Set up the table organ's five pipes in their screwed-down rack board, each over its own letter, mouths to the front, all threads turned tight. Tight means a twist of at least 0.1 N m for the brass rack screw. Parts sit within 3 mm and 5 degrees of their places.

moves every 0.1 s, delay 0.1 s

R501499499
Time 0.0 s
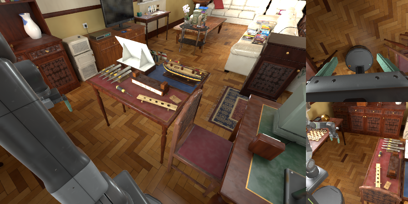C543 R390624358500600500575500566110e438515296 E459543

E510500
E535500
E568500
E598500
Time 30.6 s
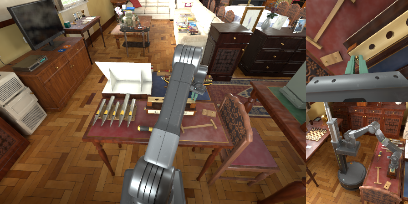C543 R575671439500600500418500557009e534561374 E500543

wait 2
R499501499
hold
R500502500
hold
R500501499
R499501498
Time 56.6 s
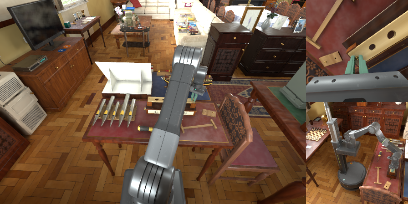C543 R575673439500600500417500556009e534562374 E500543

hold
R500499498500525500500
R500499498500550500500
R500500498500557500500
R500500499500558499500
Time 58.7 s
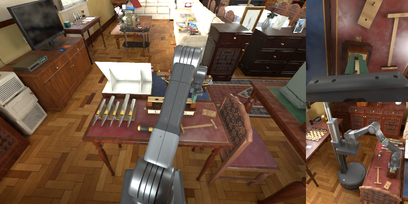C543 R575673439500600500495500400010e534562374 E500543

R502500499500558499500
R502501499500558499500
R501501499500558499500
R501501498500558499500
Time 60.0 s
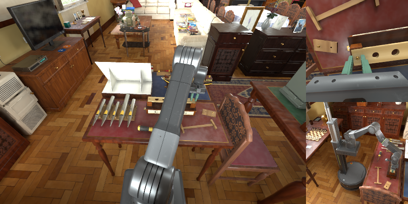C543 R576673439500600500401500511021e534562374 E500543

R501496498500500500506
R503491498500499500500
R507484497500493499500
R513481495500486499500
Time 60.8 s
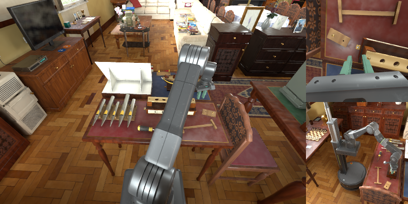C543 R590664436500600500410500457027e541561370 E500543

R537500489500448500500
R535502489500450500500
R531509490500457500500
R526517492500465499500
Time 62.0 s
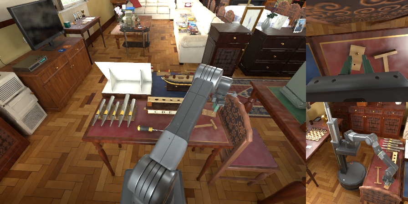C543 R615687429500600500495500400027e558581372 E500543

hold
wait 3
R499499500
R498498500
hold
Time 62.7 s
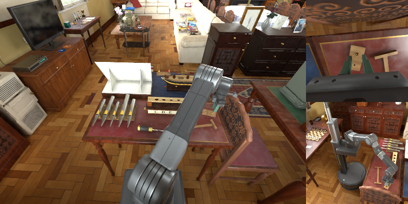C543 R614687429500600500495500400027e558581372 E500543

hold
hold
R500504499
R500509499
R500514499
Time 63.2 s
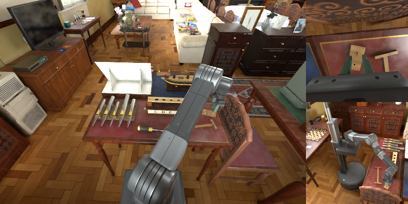C543 R615688429500600500495500400027e558583373 E500543

R499516499
R499514499
R499508499
R499503499
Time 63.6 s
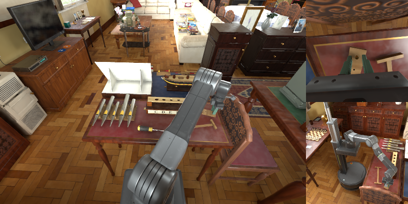C543 R615695429500600500495500400027e559587374 E500543

hold
hold
R500499499500500500473
hold
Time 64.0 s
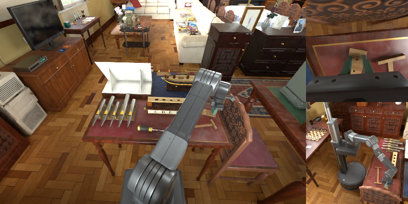C543 R615696429500600500495500400027e559587374 E500543

R499499499
hold
hold
hold
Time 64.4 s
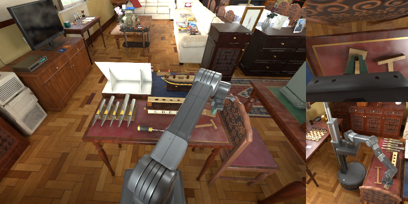C543 R615696429500600500495500400010e559587374 E500543

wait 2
R499496499
R499493499
R498484500
R495475500
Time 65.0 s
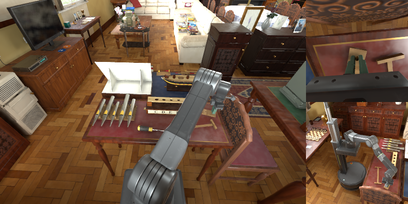C543 R614694429500600500495500400009e558585373 E500543

R492462500
R489453500499499500500
R483451501499494500500
R476456502500486500500
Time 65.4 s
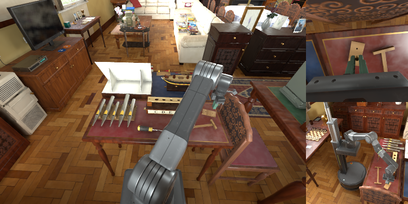C543 R611676429500600500496500400009e553571370 E500543

R468467504500474500500
R460480504500463500500
R453491505499454500500
R450497505499448500500
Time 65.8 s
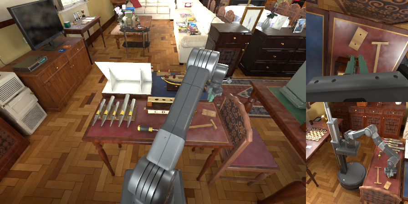C543 R596664431501600500541500409009e542559369 E500543

R449499506500446501500
R448499505500446501500
R448499505500445500500
R448499505500445500500
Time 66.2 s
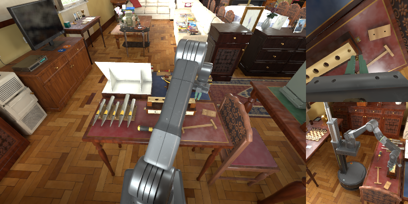C543 R573664434500600500595500469009e530553369 E500543

R448499505500445500500
R448499506500445500500
R448499506499446501500
R449499506500446501500
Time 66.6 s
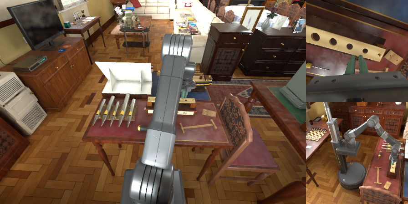C543 R550664437501600500586500551009e518549370 E500543

R449499505500445500500
R448499505500445500500
R448500505500445501500
R449500505500445501500
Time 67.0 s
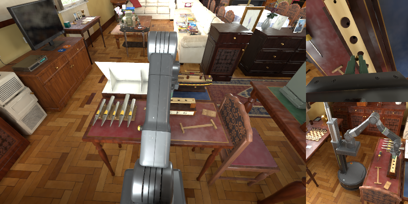C543 R528664440501600500518500598009e505548370 E500543

R451500505500446500500
R453500505500446500500
R460502504500445501500
R467505503500446501500
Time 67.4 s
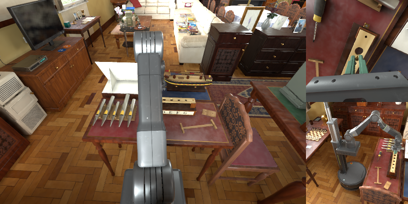C543 R506665442501600500439501579009e495549370 E500543

R476506502500451501500
R484505501500458500500
R491504500500470500500
R495503500500482501500
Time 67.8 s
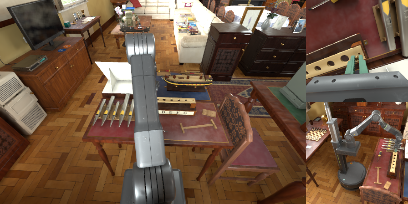C543 R497668443501600499402501521009e490551371 E500543

R498501500500492501500
hold
hold
R500499499501500500500
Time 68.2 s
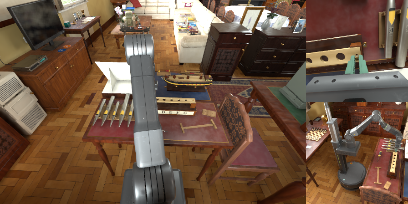C543 R496668443500600499400500510009e490551372 E500543

hold
R501500499
R501502498
R501503498
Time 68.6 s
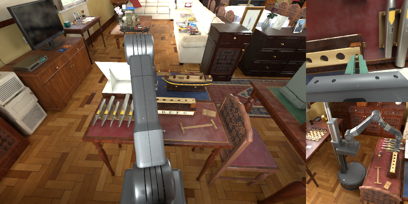C543 R496668443500600500400500510009e490551371 E500543

R500503498
R500504499
R500504499
R500504499
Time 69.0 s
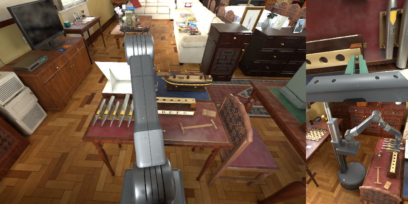C543 R496671443500600500400500510009e490552372 E500543

R500504499
R500504500
R500503500
R500502499
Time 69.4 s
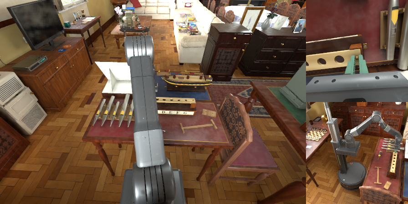C543 R496673443500600500400500510010e490553373 E500543

hold
hold
R500501499500524500500
R500501499500549500500
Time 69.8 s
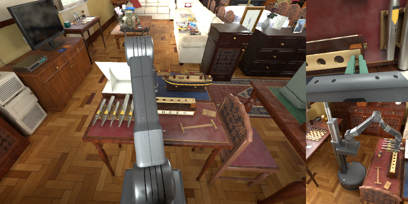C543 R496673443500600500403500524009e490553373 E500543

R501501499500558500500
R501501499500559500500
R501501499500558500500
R501501499500558500500
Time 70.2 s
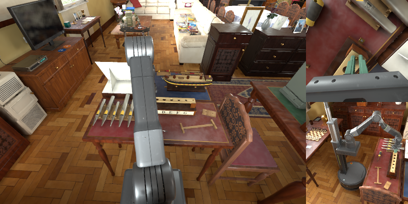C543 R496673443500600500457500590009e490553373 E500543

R501501499500559500500
R501501498500559500500
R501501498500558500500
R501501498500558500500
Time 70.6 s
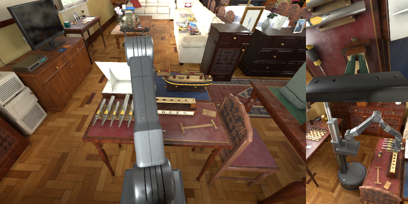C543 R496673443500600501543500590009e490553373 E500543

R501501498500559500500
R501501498500559501500
R501501498500558501500
R501501498499558500500
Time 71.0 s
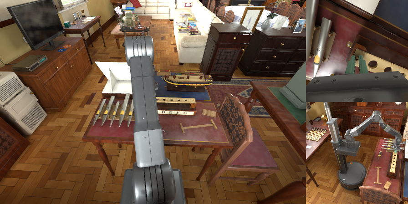C543 R496673443500600501597500523009e490553373 E500543

R500501498499559500500
R500501498500559500500
R500501498500559500500
R500501498500558501500
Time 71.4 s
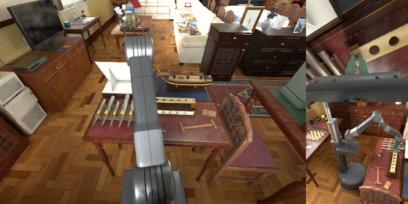C543 R496673443501600501579500438009e489553373 E500543

R500501498500558501500
R500501498500559500500
R500501498500559500500
R500501498500558500500
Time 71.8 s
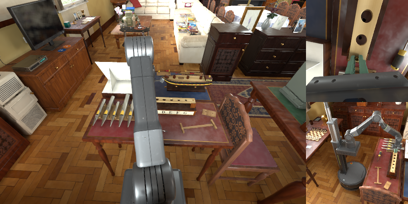C543 R496673443501600500502500400009e489553373 E500543

R500501498500558500500
R500501498500559500500
R500501499500559500500
R500501499500554500510
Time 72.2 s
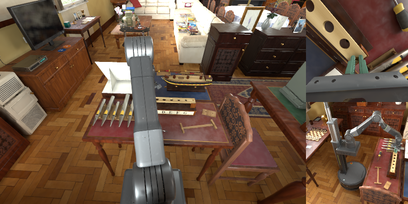C543 R496673443501600500423500436009e489553373 E500543

R500501499500534500508
hold
hold
hold
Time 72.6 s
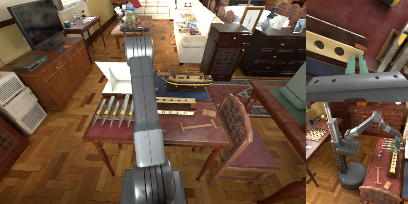C543 R496673443501600500408500461017e489554373 E500543

hold
R500501499501496500500
R500501499500476500500
R500500498500454500500
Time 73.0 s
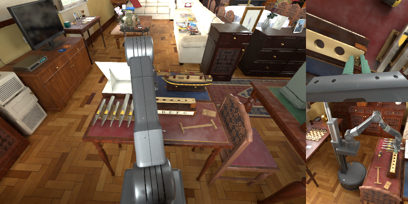C543 R496673443501600500415500447018e489554374 E500543

R501500498500444500500
R501500499500442500500
R500500499500441500500
R500500499500442500500
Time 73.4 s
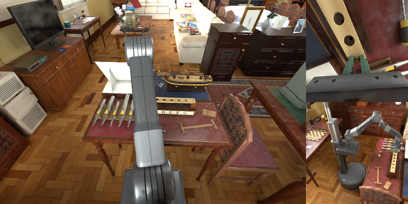C543 R496673443500600501487501401017e490553373 E500543

R501500499500442500500
R501500499500442500500
R501499499500442499500
R501499499500442499500
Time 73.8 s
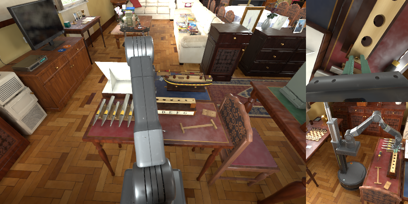C543 R496673443500600500568500427017e490553373 E500543

R500499499500442500500
R500499499500442500500
R500499499500442500500
R500499499500442500500
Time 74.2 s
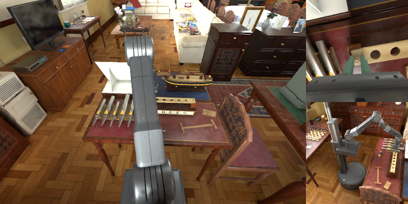C543 R496673443500600500600500508017e490553373 E500543

R500499499500442500500
R500498499500442500500
R500498500500442500500
R501499500500442500500
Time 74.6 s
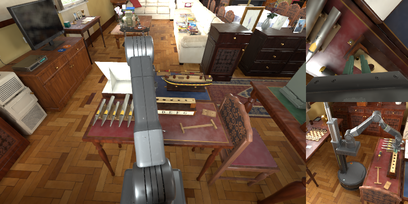C543 R496673443500600500557500582017e490553373 E500543

R501500499500442500500
R500499499500442500500
R500499499500443500500
R500499499500443500500
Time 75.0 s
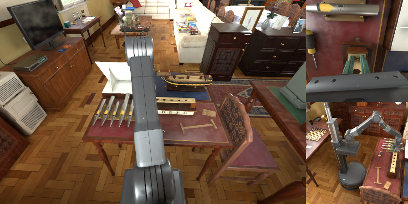C543 R496673443500600499472500596017e490553373 E500543

R500499499500442500500
R500499499500442500500
R500499499500442500500
R500499499500446500482
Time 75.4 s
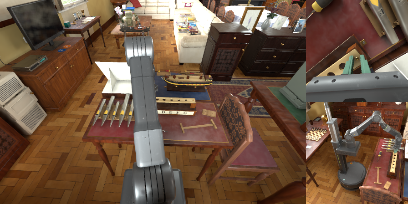C543 R496673443500600499408501538017e489553373 E500543

R501499499501467500500
R501499499501489500500
hold
hold
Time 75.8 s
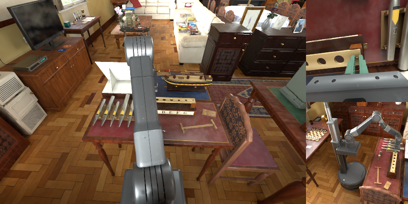C543 R496673443501600500400501509010e489553373 E500543

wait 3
R502499499
hold
hold
R502499498500524500500
R502499498500549500500
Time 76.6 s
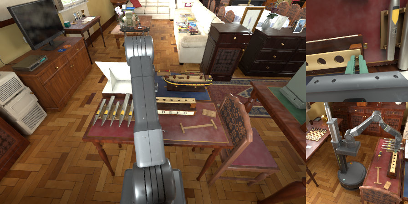C543 R496673443500600500403500524009e490553373 E500543

R502499498500558500500
R502499498500559500500
R502499498500559500500
R502499498499559500500
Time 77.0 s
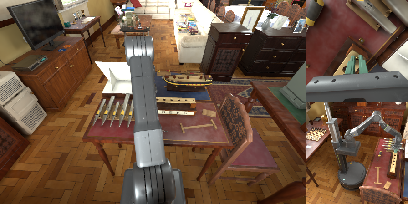C543 R496673443500600500457500590009e490553373 E500543

R503499498499558500500
R503499498500558500500
R503499498500559500500
R503499498499559500500
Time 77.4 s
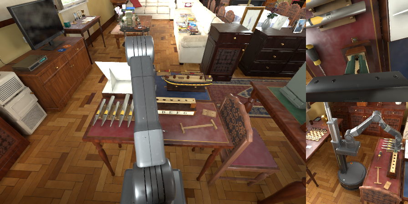C543 R496673443499600501543500590009e490553373 E500543

R503499498499559499500
R503499498499559499500
R502499497500559500500
R502499497500559500500
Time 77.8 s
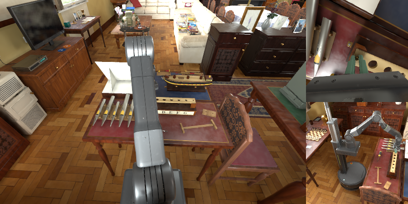C543 R496673443500600501597500523009e490553373 E500543

R502499497499558500500
R502499497499558500500
R502499497499559500500
R502499497500559500500
